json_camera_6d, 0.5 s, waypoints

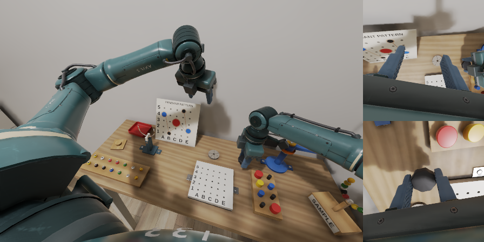R 244 153 556, 0 78 63, -19 62 -76, 38. L 66 -85 502, 26 41 87, 84 35 -42, 62. Base. Head 33 39. Camera 514, 0 -78 -63
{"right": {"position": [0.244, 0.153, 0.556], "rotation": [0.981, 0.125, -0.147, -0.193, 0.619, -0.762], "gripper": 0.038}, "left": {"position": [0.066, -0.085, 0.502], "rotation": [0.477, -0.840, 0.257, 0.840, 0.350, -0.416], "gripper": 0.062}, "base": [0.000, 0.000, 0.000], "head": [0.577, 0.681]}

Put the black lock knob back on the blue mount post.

{"right": {"position": [0.271, 0.050, 0.476], "rotation": [0.918, 0.251, -0.307, -0.397, 0.577, -0.714], "gripper": 0.029}, "left": {"position": [0.066, -0.084, 0.502], "rotation": [0.477, -0.840, 0.257, 0.840, 0.350, -0.416], "gripper": 0.062}, "base": [0.000, 0.000, 0.000], "head": [0.575, 0.681]}
